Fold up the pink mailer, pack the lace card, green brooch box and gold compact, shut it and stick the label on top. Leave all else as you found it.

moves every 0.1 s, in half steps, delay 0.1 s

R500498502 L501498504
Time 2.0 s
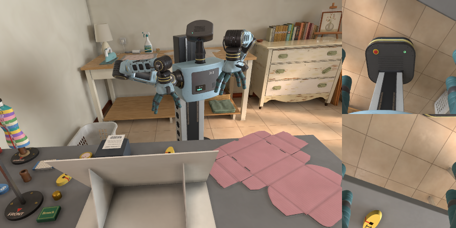C528 R488611479500600500592500539112t519434631i519566631m481566631r481434631e428571524 L564587470500600500408500460112t519566631i519434631m481434631r481566631e599548537

R500496502 L500496502
R500488502e500490500 L500488502e498490498
R500476502e500476500 L500476502e500478498
R503462504e500462500 L501462504e500462500
R503448504e500452498 L503450504e500454498
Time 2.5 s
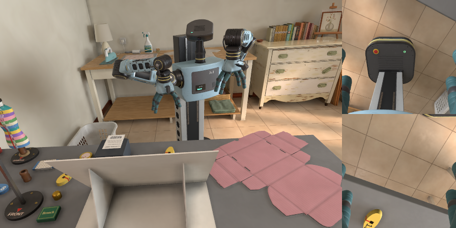C528 R488609479500600500592500540112t519434631i519566631m481566631r481434631e428569524 L564585470500600500408500460112t519566631i519434631m481434631r481566631e599545537

R503436504e502444498 L503438504e496448499
R500432502e502442498 L503432504e493446497
R500434502e502442498 L501436504e495446497
R500438502e500444498 L501440504e498446498
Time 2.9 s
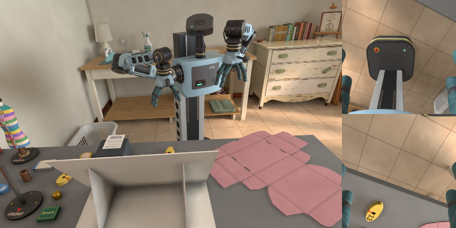C528 R488599479500600500592500540112t519434631i519566631m481566631r481434631e428560524 L564575471500600500408500460112t519566631i519434631m481434631r481566631e598537537

R500442502e500444498 L500442502e498446498
R500442502e500444498 L500442502e498444498
R501442504e500442500 L500440502e498444498
R501440504e500442500 L501440504e498444498
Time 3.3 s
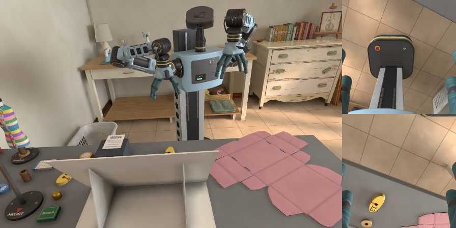C528 R488591479500600500592500540112t519434631i519566631m481566631r481434631e428553523 L564567470500600500408500460112t519566631i519434631m481434631r481566631e598530537

R503442504e500442500 L503442504e500444498
R502442502e500442498 L503444504e500444498
R502440502e500442498 L503440504e498444498
R500440502e500444498 L501440504e498444498
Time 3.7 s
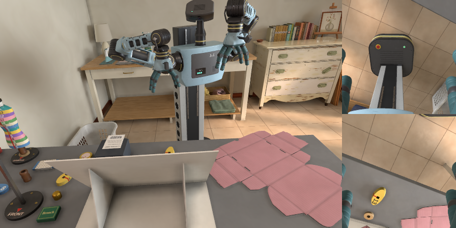C528 R488581479500600500592500540112t519434631i519566631m481566631r481434631e428543524 L564558470500600500408500460112t519566631i519434631m481434631r481566631e598521537

R501442504e500444500 L501442504e498444498
R501442504e500444500 L501444504e498444498
R501444504e500444500 L500446502e500446498
R500442502e500444500 L502442502e500444498
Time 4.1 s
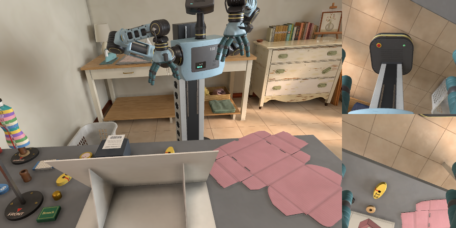C528 R488572479500600500592500540112t519434631i519566631m481566631r481434631e428534524 L564549471500600500408500460112t519566631i519434631m481434631r481566631e598512537

R502444502e500442500 L503442504e500444498
R502448502e500444500 L503448504e502444500
R503458504e498450500 L501458504e504448499
R501470504e498464500 L501472504e502462500
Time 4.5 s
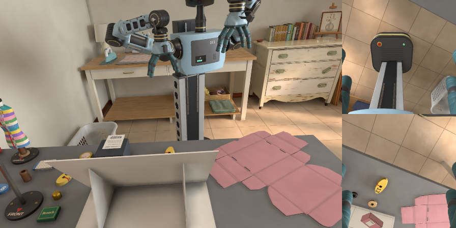C528 R488563479500600500592500540112t519434631i519566631m481566631r481434631e428523524 L564539470500600500408500460112t519566631i519434631m481434631r481566631e598500537

L501484504
hold
hold
hold
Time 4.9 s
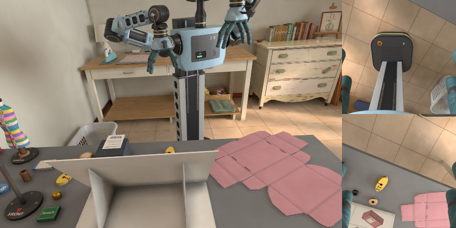C528 R488560479500600500592500540112t519434631i519566631m481566631r481434631e428521524 L564536470500600500408500460112t519566631i519434631m481434631r481566631e599497537

hold
B503504494
B509511480
B517520464
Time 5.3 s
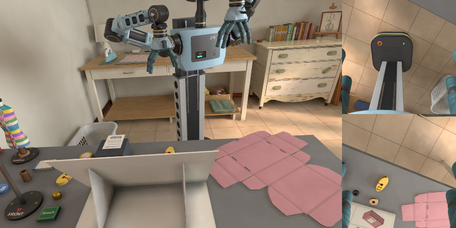C528 R487560479500600500592500538112t519434631i519566631m481566631r481434631e428521524 L564536470500600500408500462112t519566631i519434631m481434631r481566631e599497537

B524528450
B529534439
B532537432
B533538430
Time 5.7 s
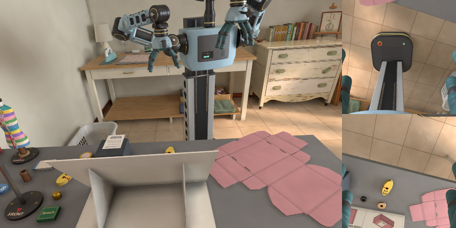C528 R489560483500600500597500523112t519434631i519566631m481566631r481434631e436520535 L563536462500600500403500477112t519566631i519434631m481434631r481566631e607497524

B532537433
B529533439
B524527449
B517520463
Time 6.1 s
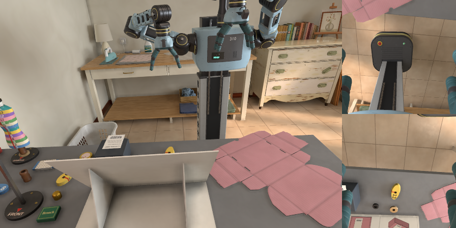C528 R490560487500600500600500504112t519434631i519566631m481566631r481434631e449521549 L559536452500600500400500496112t519566631i519434631m481434631r481566631e613497504

B510512479
hold
hold
hold
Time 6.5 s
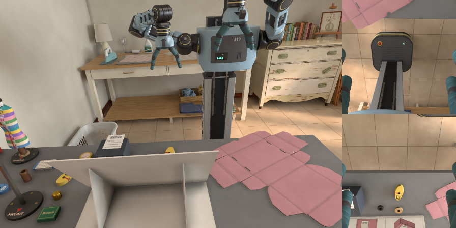C528 R490560488500600500600500499112t519434631i519566631m481566631r481434631e454521554 L557536449500600500400500501112t519566631i519434631m481434631r481566631e615497497

hold
hold
hold
hold
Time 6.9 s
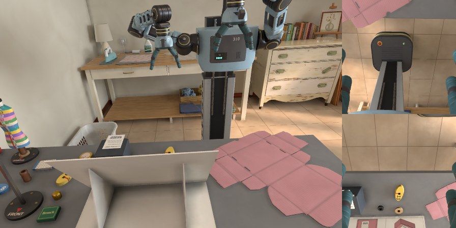C528 R490560488500600501600500499112t519434631i519566631m481566631r481434631e454521554 L557536449500600500400500501112t519566631i519434631m481434631r481566631e615497497

hold
hold
hold
hold
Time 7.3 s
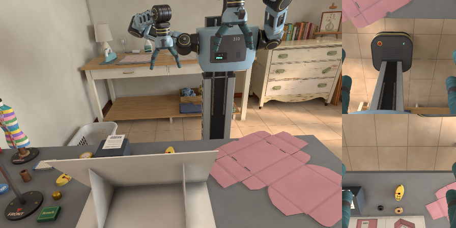C528 R490560488500600500600500499112t519434631i519566631m481566631r481434631e454521554 L557536450500600500400500501112t519566631i519434631m481434631r481566631e615497497

hold
L499502504501500504500
L485510509506502511500
L466522514513504524500
L441534523524504540500
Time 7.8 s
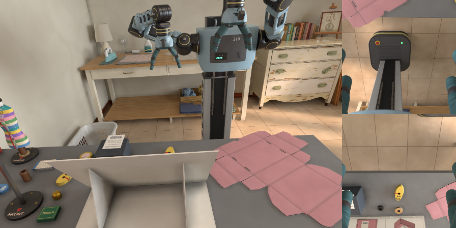C528 R490560489500600500600500499112t519434631i519566631m481566631r481434631e454521554 L555537450497600502400497502112t519566631i519434631m481434631r481566631e616497496

L419538535533502559500
L397528548545496577500e544538451
L384508556558488591500e555548445
L379476559570476603500e564562439
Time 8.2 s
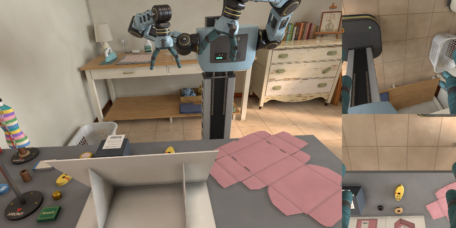C528 R490560488500600500600500499112t519434631i519566631m481566631r481434631e454521554 L541543456466592520406466499112t519566631i519434631m481434631r481566631e620502491

L387438548584462610500e577578435
L410402519598446612500e588594437
L445380478614430607500e595608442
L490378427630416596500
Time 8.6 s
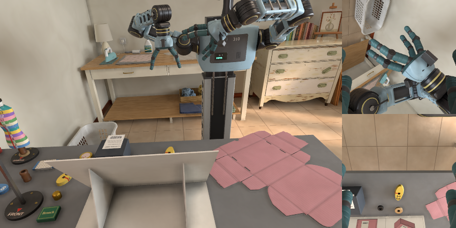C528 R490560488500600500600500499112t519434631i519566631m481566631r481434631e454521554 L520530462413534537451429450112t519566631i519434631m481434631r481566631e635516479

L536406379643408579500
L577462345655404558500
L603546330673406533500
L611646343695412510500e587620510
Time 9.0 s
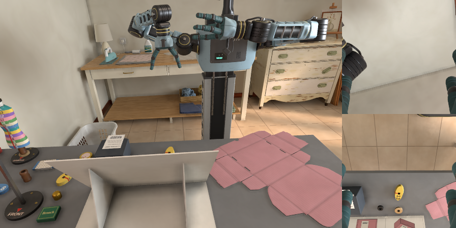C528 R490560488500600500600500499112t519434631i519566631m481566631r481434631e454521554 L528519440402484491511487401112t519566631i519434631m481434631r481566631e652536475

L613740377712416491500e572600517
L626802422709418477500
L656814465686416461500e562564529
L695786498649420446500e570548538
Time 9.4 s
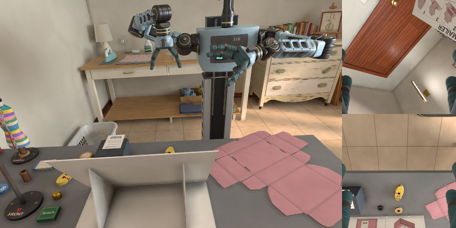C528 R490560488500600500600500499112t519434631i519566631m481566631r481434631e454521554 L544553422414519452546570445112t519566631i519434631m481434631r481566631e660548477

L724740525614430434500e578534546
L737694547590444428500e577526551
L730654565574456429500e568516550
L708618577565466433500e557512546
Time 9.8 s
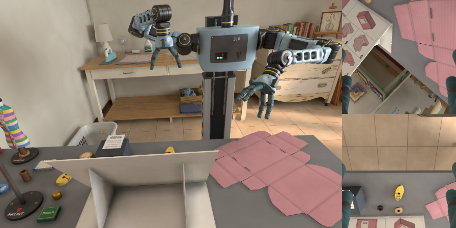C528 R490560488500600500600500499112t519434631i519566631m481566631r481434631e454521554 L579593425449573455577562515112t519566631i519434631m481434631r481566631e673555485

L680588580556476443500e549506542
L647564578548482452500e537504534
L614542566538488462500e527500525
L579526550528492474500e518504519
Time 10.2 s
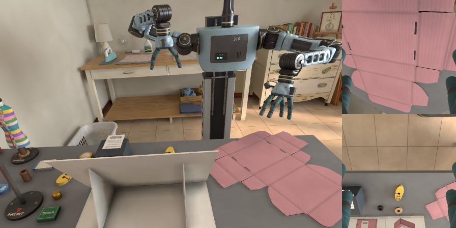C528 R490560488500600500600500499112t519434631i519566631m481566631r481434631e454521554 L607607438479595475587530540112t519566631i519434631m481434631r481566631e682557492

L546512530517496485500e508502509
hold
L509502506
hold
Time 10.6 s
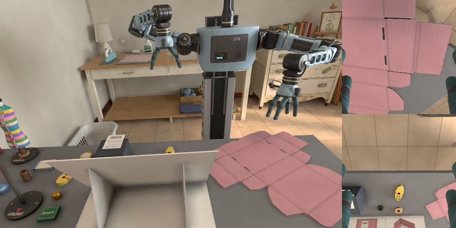C528 R490560488500600500600500499112t519434631i519566631m481566631r481434631e454521554 L615610443488598484588518544112t519566631i519434631m481434631r481566631e684557495

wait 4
L503498504
hold
hold
hold
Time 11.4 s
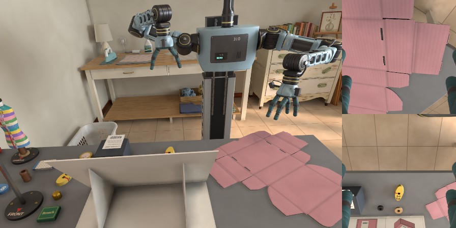C528 R490560488500600500600500499112t519434631i519566631m481566631r481434631e454521554 L615610443488598484588518544112t519566631i519434631m481434631r481566631e685557495

hold
R500500500
R499502494497500496500
R499504482496502489500e490522488
R497510464492502479500e481544477
R498516445491504471500e475564462
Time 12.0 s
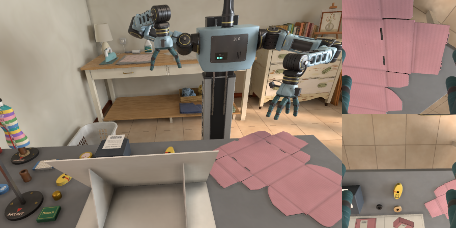C528 R490560487503600499600497498112t519434631i519566631m481566631r481434631e453522553 L615610443488598484588518544112t519566631i519434631m481434631r481566631e685557495

R498526425491504463500e472582446
R505538407490504457500e475596429
R518552391492502455500e481606410
R538568375494498456500e494614389
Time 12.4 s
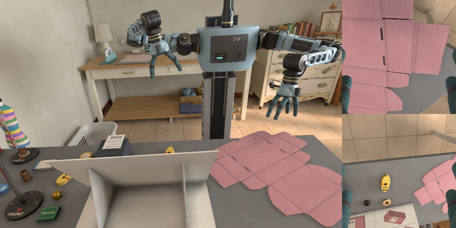C528 R491566472527596494596473497112t519434631i519566631m481566631r481434631e448538542 L615610443488598484588518544112t519566631i519434631m481434631r481566631e685557495

R562582364499494460500e510608370
R592596359502490465500e532602356
R624602359503484475500e556588341
R654606365505478485500e581572332
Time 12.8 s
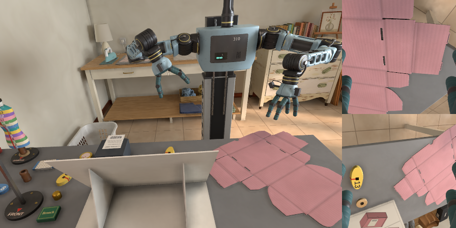C528 R501578453546589496589454500112t519434631i519566631m481566631r481434631e450551526 L615610443489598484588517544112t519566631i519434631m481434631r481566631e685557495

R679606379504474497500e603550332
R692602397500470510500e622528339
R696594415494468523500e635504353
R688584430490466532500e645488371
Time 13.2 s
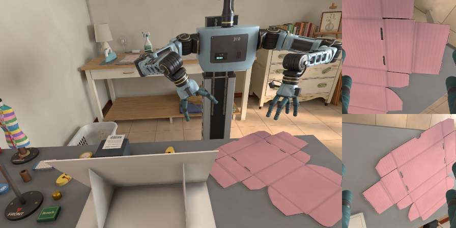C528 R528595434547588507587452511112t519434631i519566631m481566631r481434631e465561500 L615610443489598484588517544112t519566631i519434631m481434631r481566631e685557495

R671570444483466540500e648474391
R650556454477468543500e646466412
R625542462474470544500e634458434
R602528467471474540500e621458451
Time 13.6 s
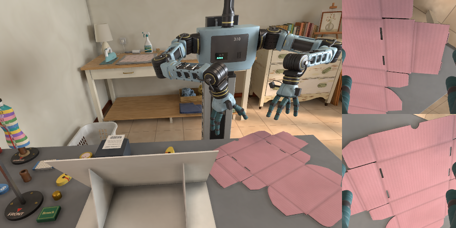C528 R557608424524597506591475533112t519434631i519566631m481566631r481434631e493557479 L615610443488598484588517544112t519566631i519434631m481434631r481566631e685557495

R578516471472478536500e604462466
R556506475477482529500
R537502481482488522500
R520498488488492512500
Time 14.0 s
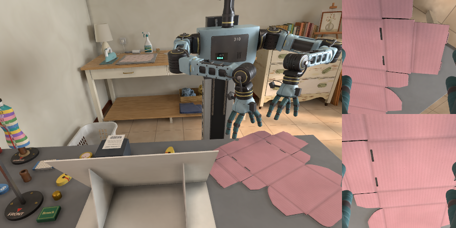C528 R567610419508600496589494545112t519434631i519566631m481566631r481434631e505552475 L615610443488598484588518544112t519566631i519434631m481434631r481566631e685557495

hold
hold
R500498502498500500500
L498498502
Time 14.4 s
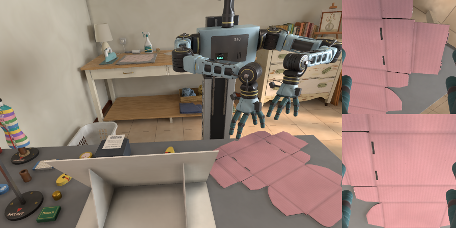C528 R569610418504600493588500547112t519434631i519566631m481566631r481434631e510551474 L615610443488598484588518544112t519566631i519434631m481434631r481566631e685557495

hold
R500504502 L498500500500498498500
R506532489491500496500 L495516493492498489500
R513566473482500491500 L492534481482496481500
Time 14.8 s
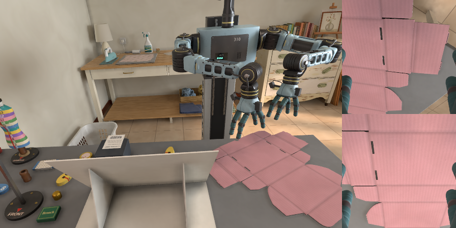C528 R569611418505600492588500547112t519434631i519566631m481566631r481434631e510552474 L615610443490598483588517545112t519566631i519434631m481434631r481566631e684557495

R519594462473500487500 L489548472474496472500
R521606457471502485500e513554506 L487556466470496469500
R518600464473502487500e514548508 L486558466467496467500
R513590473480500490500 L486558466465496468500
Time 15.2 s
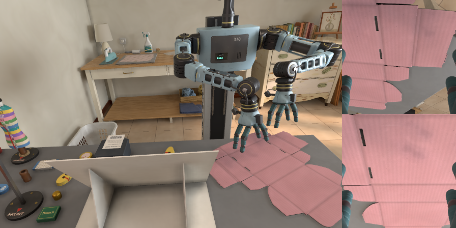C528 R572624412510597480589500546112t519434631i519566631m481566631r481434631e511558475 L614618438503596472589510545112t519566631i519434631m481434631r481566631e680560491

R507576484486500492500 L488558468468496469500
R503564493 L488558470468496471500
R502544500 L489556474473498477500
L492556481480498481500
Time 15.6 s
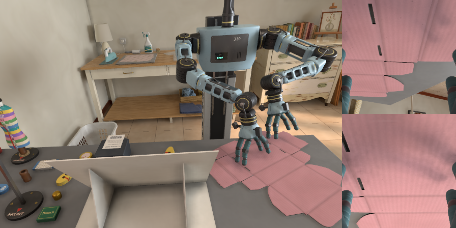C528 R574637409514595473589500546112t519434631i519566631m481566631r481434631e514565476 L613628431521587455589502546112t519566631i519434631m481434631r481566631e670565485

R498508502 L494554489488500488500
R499506504 L497554496493500493500
R497506517500506500500 L503540504495506497500
R496506531500514500500 L507522513498512498500
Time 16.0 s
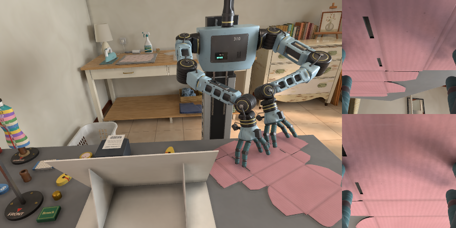C528 R574638409514595473589500546112t518433631i519566631m481566631r481434631e514565476 L613636430526583451589500546112t519566631i519434631m481434631r481566631e666568484

R493508552500520500500 L508510523500520500500
R492506565500526500500 L509508529502528500500
R490506575500530502500t501502501 L510508531502532500500e540486519
R485506582500534502500e454496506 L506508531500536500500i500504502
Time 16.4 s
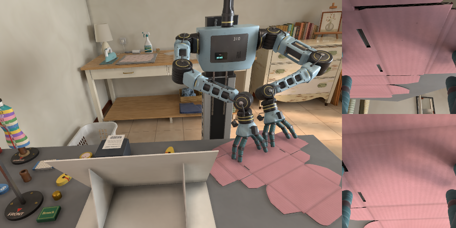C528 R573638417511595470594500534112t518432630i519568630m481566631r481434631e507565477 L613636433520583447594500535112t517566631i519431630m481434631r481566631e671568487

R477506584500536502500t502503501i500498501e453496509 L498508531500536500500t502500500
R471506583502536500500i500497501e453500511 L487508531502538500500i500505502
R466506580502536500500t502503501e456502512 L480508526502536500500i500505502
R463506574502534500500i500496502e458506514 L472508524502534500500i500506502
